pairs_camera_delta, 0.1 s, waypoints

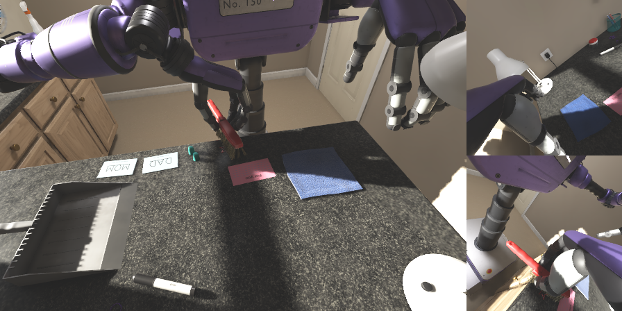R -31 -113 757, 11 76 64, 90 -35 26, 30, tips 27 52 218, 36 108 220, 7 107 219, -22 106 213, -48 106 191. L 319 -141 524, 7 71 70, -14 -69 71, 168, tips 26 19 216, 37 -182 218, 7 -183 219, -22 -184 213, -49 -181 180. Camera 1423, -7 -71 -70

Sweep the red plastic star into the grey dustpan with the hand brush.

R: position x=+18 y=-15 z=-15 rotation rx=-2.2 ry=-8.7 rz=-9.8 grip=-15 thumb thumb_x=-4 thumb_y=+32 thumb_z=-11 index index_x=-1 index_y=-19 index_z=-6 middle middle_x=+0 middle_y=-9 middle_z=-3 ring ring_x=+1 ring_y=-6 ring_z=-1 little little_x=+0 little_y=+1 little_z=+0 | L: position x=+0 y=+0 z=+0
